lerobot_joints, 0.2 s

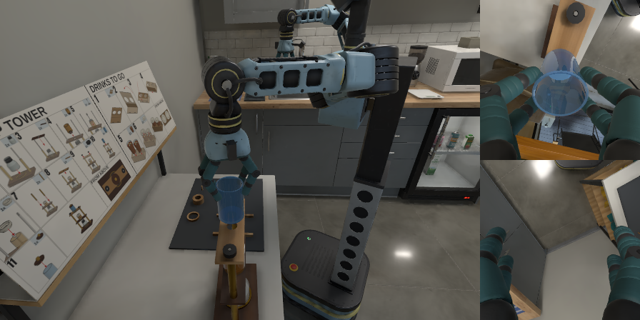R joints 149 43 -121 113 -48 89 147, 378 -160 478, 0 0 -100, 0 100 0, 112, tips 19 -66 131, 19 66 131, -19 66 131, -19 -66 131. L joints 60 136 -68 86 111 -91 4, 118 684 406, 0 0 -100, -66 -75 0, 41, tips 19 29 130, 19 -28 131, -19 -29 131, -19 29 131. Torso joints 782. Base. Camera -142 1022 719, 49 -71 -50, -84 -55 -3
{"right_j1.pos": 148.7, "right_j2.pos": 43.3, "right_j3.pos": -121.0, "right_j4.pos": 112.7, "right_j5.pos": -48.2, "right_j6.pos": 88.6, "right_j7.pos": 147.2, "right_grip.pos": 100, "right_thumb_x.pos": 18.6, "right_thumb_y.pos": -65.8, "right_thumb_z.pos": 131.2, "right_index_x.pos": 18.6, "right_index_y.pos": 65.7, "right_index_z.pos": 131.2, "right_middle_x.pos": -18.6, "right_middle_y.pos": 65.7, "right_middle_z.pos": 131.2, "right_ring_x.pos": -18.6, "right_ring_y.pos": -65.7, "right_ring_z.pos": 131.2, "left_j1.pos": 59.9, "left_j2.pos": 135.5, "left_j3.pos": -67.7, "left_j4.pos": 85.6, "left_j5.pos": 110.7, "left_j6.pos": -91.5, "left_j7.pos": 3.6, "left_grip.pos": 36, "left_thumb_x.pos": 19.0, "left_thumb_y.pos": 28.5, "left_thumb_z.pos": 130.4, "left_index_x.pos": 18.6, "left_index_y.pos": -28.3, "left_index_z.pos": 130.5, "left_middle_x.pos": -18.6, "left_middle_y.pos": -28.7, "left_middle_z.pos": 130.8, "left_ring_x.pos": -18.6, "left_ring_y.pos": 29.1, "left_ring_z.pos": 130.8, "t1.pos": 782.1, "forward.pos": 0.0, "left.pos": 0.0, "turn_left.pos": 0.0}

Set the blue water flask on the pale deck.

{"right_j1.pos": 148.7, "right_j2.pos": 43.3, "right_j3.pos": -121.1, "right_j4.pos": 112.7, "right_j5.pos": -48.2, "right_j6.pos": 88.6, "right_j7.pos": 147.2, "right_grip.pos": 100, "right_thumb_x.pos": 18.6, "right_thumb_y.pos": -65.8, "right_thumb_z.pos": 131.2, "right_index_x.pos": 18.6, "right_index_y.pos": 65.7, "right_index_z.pos": 131.2, "right_middle_x.pos": -18.6, "right_middle_y.pos": 65.7, "right_middle_z.pos": 131.2, "right_ring_x.pos": -18.6, "right_ring_y.pos": -65.7, "right_ring_z.pos": 131.2, "left_j1.pos": 60.2, "left_j2.pos": 135.5, "left_j3.pos": -68.3, "left_j4.pos": 86.0, "left_j5.pos": 110.6, "left_j6.pos": -90.9, "left_j7.pos": 3.7, "left_grip.pos": 23, "left_thumb_x.pos": 18.8, "left_thumb_y.pos": 21.6, "left_thumb_z.pos": 128.9, "left_index_x.pos": 18.6, "left_index_y.pos": -16.7, "left_index_z.pos": 127.9, "left_middle_x.pos": -18.6, "left_middle_y.pos": -15.9, "left_middle_z.pos": 128.4, "left_ring_x.pos": -18.6, "left_ring_y.pos": 16.1, "left_ring_z.pos": 128.1, "t1.pos": 782.1, "forward.pos": -0.1, "left.pos": 0.0, "turn_left.pos": 0.0}
